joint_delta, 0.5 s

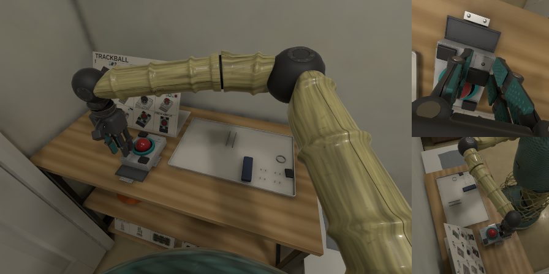R joints 103 -15 86 91 103 84 -74, 462 420 900, 1 -1 -100, 1 100 -1, 33. Torso joints 523. Base. Camera 128 24 1375, 68 20 -70, 29 -96 0

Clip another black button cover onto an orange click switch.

R487491486501488484507492 B500500500
